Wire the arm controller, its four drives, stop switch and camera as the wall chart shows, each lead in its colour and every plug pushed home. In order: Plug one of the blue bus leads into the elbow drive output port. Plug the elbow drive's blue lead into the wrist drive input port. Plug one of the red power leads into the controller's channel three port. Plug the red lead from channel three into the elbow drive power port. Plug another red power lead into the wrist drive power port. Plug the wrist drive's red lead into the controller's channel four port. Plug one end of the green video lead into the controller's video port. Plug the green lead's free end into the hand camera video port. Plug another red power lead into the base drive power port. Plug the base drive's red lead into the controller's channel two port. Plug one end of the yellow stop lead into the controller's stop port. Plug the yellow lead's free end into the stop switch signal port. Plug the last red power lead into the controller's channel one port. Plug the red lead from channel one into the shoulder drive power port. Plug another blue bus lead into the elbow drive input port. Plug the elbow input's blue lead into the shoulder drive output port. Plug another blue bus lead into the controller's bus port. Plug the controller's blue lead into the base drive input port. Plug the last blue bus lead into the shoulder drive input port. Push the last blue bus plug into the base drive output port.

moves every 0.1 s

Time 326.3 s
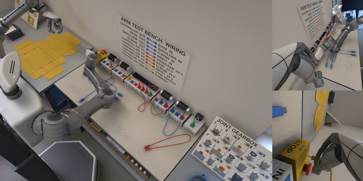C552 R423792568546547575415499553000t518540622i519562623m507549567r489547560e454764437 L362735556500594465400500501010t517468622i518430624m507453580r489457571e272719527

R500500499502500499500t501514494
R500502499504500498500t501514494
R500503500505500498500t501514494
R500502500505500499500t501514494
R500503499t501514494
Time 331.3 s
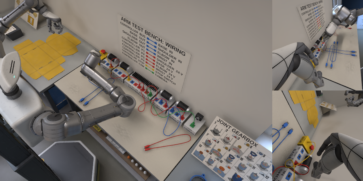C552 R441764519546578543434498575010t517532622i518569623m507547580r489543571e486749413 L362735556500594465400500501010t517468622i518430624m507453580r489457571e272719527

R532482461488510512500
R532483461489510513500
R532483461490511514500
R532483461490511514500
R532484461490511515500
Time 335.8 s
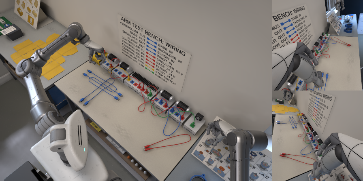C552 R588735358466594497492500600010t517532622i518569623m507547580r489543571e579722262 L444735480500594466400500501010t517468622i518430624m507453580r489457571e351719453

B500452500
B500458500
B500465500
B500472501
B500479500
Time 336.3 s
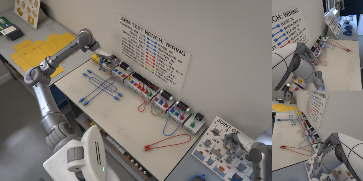C552 R602735346466594497492500600010t517532622i518569623m507547580r489543571e595722247 L458735467500594466400500501010t517468622i518430624m507453580r489457571e367719438

B500487500
hold
hold
hold
hold
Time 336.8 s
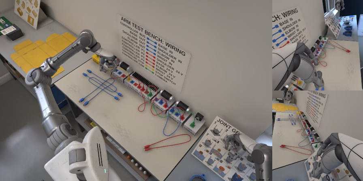C552 R603734344466594497492500600010t517532622i518569623m507547580r489543571e598722245 L459735465500594465400500501010t517468622i518430624m507453580r489457571e369719436

hold
hold
hold
hold
hold
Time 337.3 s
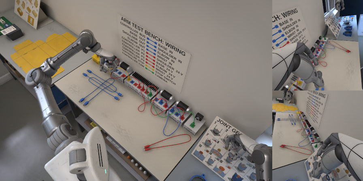C552 R604735344466594497492500600010t517532622i518569623m507547580r489543571e598722245 L459735465500594466400500501010t517468622i518430624m507453580r489457571e369719436

L502502498500501500500
L508508496498503500500
L517517494497506499500
L528526490496509498500e525522513
L538533484494512499500e534526515
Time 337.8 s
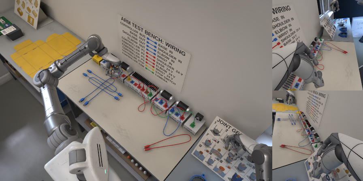C552 R604735344466594497492500600010t517532622i518569623m507547580r489543571e598722245 L469745461497592460401502512010t517468622i518430624m507453580r489457571e376725439

L547537476494515499500e543530516
L556539467494518499500e554531516
L562540457495521499500e563530514
L566538447496524499500e570529509
L565535437497526499500e575525504
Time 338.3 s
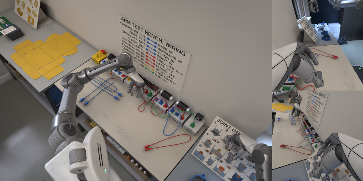C552 R604735344466594497492500600010t517532622i518569623m507547580r489543571e598722245 L498764442482587455411505545010t517468622i518430624m507453580r489457571e407741447

L561531431498526500500e576517499
L554526428500525500500e575513493
L545522429502525500500e571508488
L536518434502523500500e564503485
L527515442502520500500e554500484
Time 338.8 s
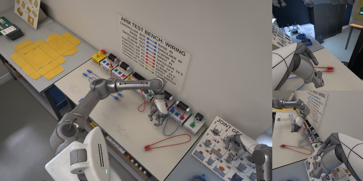C552 R604735344466594497492500600010t517532622i518569623m507547580r489543571e598722245 L525779405461586469443503582010t517468622i518430624m507453580r489457571e446747442

L518512452503516500500e544500484
L511509464503512500500e531499487
L505505478501508499500e520500491
L501501490
hold
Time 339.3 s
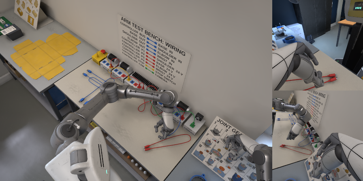C552 R604735344466594497492500600010t517532622i518569623m507547580r489543571e598722245 L531783388455587481461500592010t517468622i518430624m507453580r489457571e461747436

L499499500500500500500
hold
Li500501500
L495504499t501496500i501504500
L490511497t501495500i501506500
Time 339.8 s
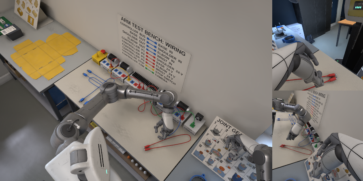C552 R604735344466594497492500600010t517532622i518569623m507547580r489543571e598722245 L531784388455587481461500592008t517467622i518432624m507453580r489457571e461747436

L486517496t501495500i501506500
L484521495t500497499i500504498
L482526493t501489497i502510495m500500497r500499497
L481531492500501500500t500498500i500502500m499500500r501500500
L482531494t500495499i500505499m500500499r500500499
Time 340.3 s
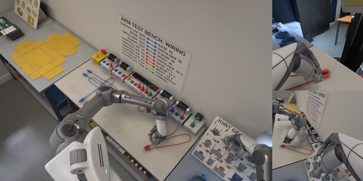C552 R604735344466594497492500600010t517532622i518569623m507547580r489543571e598722245 L522798385454587481462500592000t519457621i520442621m507453578r489456570e453756436

L485529495t499504501i498496502m500500502r500500502
L488525496501500499500t499503501i499496501r500500501
L491521497e495509498
L494517498e498506498
L497512499
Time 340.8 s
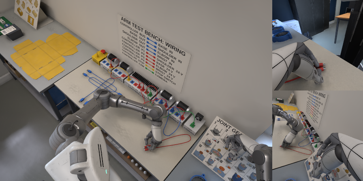C552 R604735344466594497492500600010t517532622i518569623m507547580r489543571e598722245 L517811383455587482462499592000t518461622i519438623m507453580r489456571e448763435

L498506499
L498502500
L498500501500503500500
L497500503500507500500i500499501
L497500505500509500500
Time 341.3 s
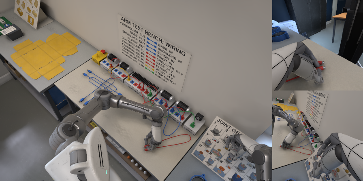C552 R604735344466594497492500600010t517532622i518569623m507547580r489543571e598722245 L516813384454587485468500595000t518461622i519438623m507453580r489456571e449763435

L498499505500509500500
L498499505500509500500
L497499505500509500500
L498499505500509500500
L498499505500509500500
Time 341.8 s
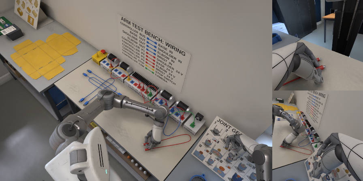C552 R604735344466594497492500600010t517532622i518569623m507547580r489543571e598722245 L516813387452587493485500599000t518461622i519437624m507453580r489456571e454762433

L498499505501509500500
L498499505501509500500
L499499503500507500500
L499499501
hold
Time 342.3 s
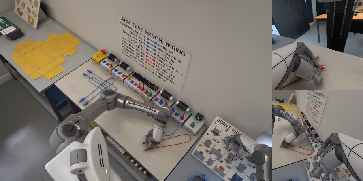C552 R604735344466594497492500600010t517532622i518569623m507547580r489543571e598722245 L516813389451587498496500600000t518461622i519437624m507453580r489456571e458760432

hold
hold
L499499501500492500500t500501500i500499500
L499500501499485500500t499505500i499496500
L498501501499489499500i499496500
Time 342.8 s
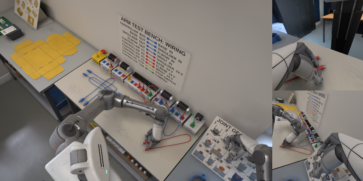C552 R604735344466594497492500600010t517532622i518569623m507547580r489543571e598722245 L516813389452587491483500599004t517464622i519435624m507453580r489457571e454761434

L498503500
L499503499500499500500
L500503499
L500502499
L499501499
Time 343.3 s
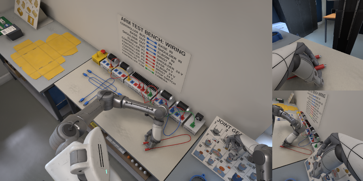C552 R604735344466594497492500600010t517532622i518569623m507547580r489543571e598722245 L516815389452587491481501598006t517466622i518433624m507453580r489456571e453762433

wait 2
Li500499500
hold
Lt500499500i500501500
Lt500496500i500504500
hold
Lt500496500i500504500
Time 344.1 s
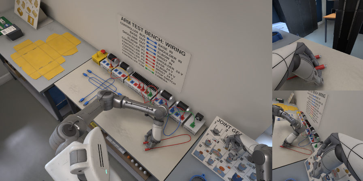C552 R604735344466594497492500600010t517532622i518569623m507547580r489543571e598722245 L516815389452587491481500598003t517464622i519435623m507453580r489457571e453763433

Lt500501500i500499500
Lt501489496i502511495m500500498r500500498
Lt503477490i505522487m500500496r500500497
Lt503473488i506525484r500500497
Lt502480491i504520488m500500497r500500497
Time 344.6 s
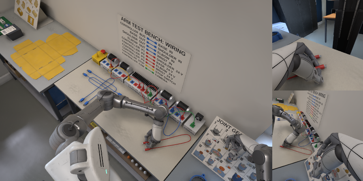C552 R604735344466594497492500600010t517532622i518569623m507547580r489543571e598722245 L516815389452587490481501598000t518460621i519439622m507453577r489456569e453763433

Lt501484494i503515492m500500497r500500497
Lt501487495i503513494m500500497r500500497
Lt501487495i502513494m500500497r500500497
Lt501487495m500500497r500499497
Lt501487495m500500497r500499497
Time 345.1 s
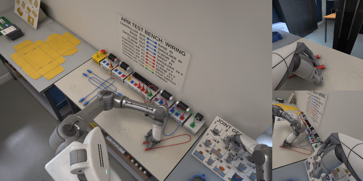C552 R604735344466594497492500600010t517532622i518569623m507547580r489543571e598722245 L516815389452587490482501598000t518460621i519438623m507453572r489456564e453763433

Lt501483493i503516491m500500497
L499499500t502478490i504521487m500499498r500499498
L498493500t503475488i505523485m500499498
L498485501t502480491i503519489m500499498r500499498
L498477502500500499500t501486494i502514493m500499498r499499498
